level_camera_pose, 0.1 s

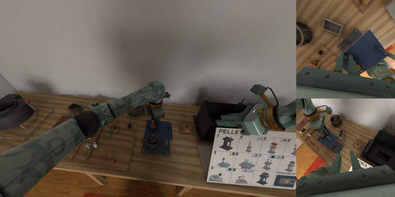R 283 350 261, -40 76 51, 79 0 62, 27. L 32 501 374, -1 100 0, 44 0 -90, 15. Base. Camera 699, 0 67 74, 100 0 0
R571588315460576551579500562027 L508625344499600500544500410015 B500500500

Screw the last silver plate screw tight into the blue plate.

L508625343500600500582500443015
